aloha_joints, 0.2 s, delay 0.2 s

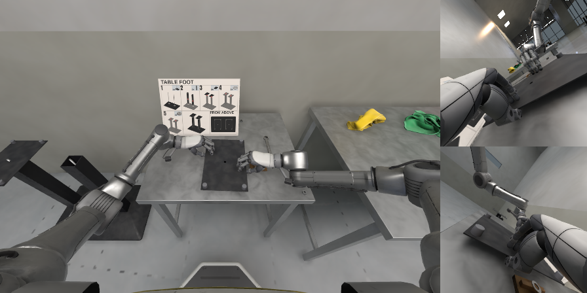R joints 47 57 -90 96 16 27 36, 552 -101 780, 12 57 -81, 16 80 58, 19, tips 15 26 134, 25 61 135, 7 63 134, -11 57 131. L joints 32 25 -22 79 99 -63 -70, 647 56 778, 7 -58 -81, -10 81 -58, 19, tips 15 -29 134, 24 -63 135, 7 -66 135, -11 -60 131. Torso joints 706. Base. Head 0 48. Camera 134 -1 1403, 67 0 -74, 0 -100 0
[0.558, 0.428, -0.392, 1.379, 1.736, -1.108, -1.215, 0.19, 0.015, -0.029, 0.134, 0.024, -0.063, 0.135, 0.007, -0.066, 0.135, -0.011, -0.060, 0.131, 0.822, 0.990, -1.573, 1.670, 0.283, 0.463, 0.627, 0.18, 0.015, 0.026, 0.134, 0.025, 0.061, 0.135, 0.007, 0.063, 0.134, -0.011, 0.057, 0.131, 0.706, 0.000, 0.000, 0.000, 0.001, 0.837]

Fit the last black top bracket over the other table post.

[0.557, 0.446, -0.398, 1.439, 1.717, -1.098, -1.156, 0.03, 0.016, -0.047, 0.130, 0.023, -0.054, 0.132, 0.006, -0.062, 0.133, -0.011, -0.059, 0.131, 0.843, 1.015, -1.573, 1.718, 0.276, 0.429, 0.649, 0.02, 0.016, 0.046, 0.129, 0.023, 0.051, 0.132, 0.007, 0.059, 0.133, -0.011, 0.056, 0.131, 0.706, 0.000, 0.000, 0.000, -0.001, 0.836]
